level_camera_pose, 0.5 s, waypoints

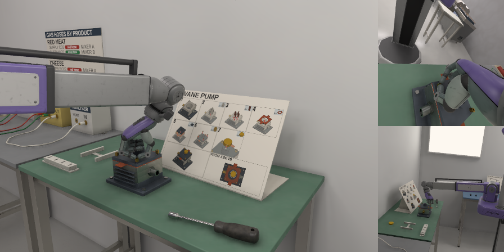R -157 318 837, 3 100 1, -99 3 -16, 0, tips 18 37 104, 21 55 103, 6 34 82, -8 31 75, -18 32 67. Base. Camera 1235, 0 25 97, 100 1 0
R461580459503600501401503484000t500500500i500500500m500500500r500500500l500500500 B500500500

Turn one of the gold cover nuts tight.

R462580459500600500451500587000t501511493i500490493m500499496r500499495l501499497
